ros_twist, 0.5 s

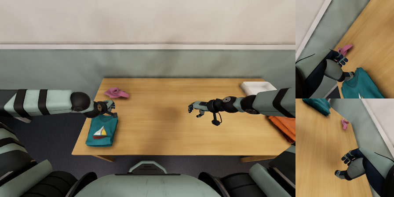R 421 -277 215, -2 -2 -100, 71 71 -3, 34, tips 12 16 104, 18 63 105, 3 62 105, -11 63 102. L 441 220 212, 0 0 -100, -100 0 0, 34, tips 12 -16 105, 18 -63 105, 3 -63 105, -10 -63 102. Base. Head 0 52. Camera 129 1 738, 61 0 -79, 0 -100 0

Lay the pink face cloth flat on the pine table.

right_twist: {linear: {x: 0.000, y: -0.001, z: 0.000}, angular: {x: 0.00, y: 0.00, z: 0.00}}
right_gripper: {position: 0.034}
right_thumb: {thumb_x: 0.000, thumb_y: 0.000, thumb_z: 0.000}
right_index: {index_x: 0.000, index_y: 0.000, index_z: 0.000}
right_middle: {middle_x: 0.000, middle_y: 0.000, middle_z: 0.000}
right_ring: {ring_x: 0.000, ring_y: 0.000, ring_z: 0.000}
left_twist: {linear: {x: 0.000, y: 0.000, z: 0.000}, angular: {x: 0.00, y: 0.00, z: 0.00}}
left_gripper: {position: 0.034}
left_thumb: {thumb_x: 0.000, thumb_y: 0.000, thumb_z: 0.000}
left_index: {index_x: 0.000, index_y: 0.000, index_z: 0.000}
left_middle: {middle_x: 0.000, middle_y: 0.000, middle_z: 0.000}
left_ring: {ring_x: 0.000, ring_y: 0.000, ring_z: 0.000}
cmd_vel: {linear: {x: 0.014, y: 0.217}, angular: {z: 0.000}}
head: {pan: 0.00, tilt: 0.00}
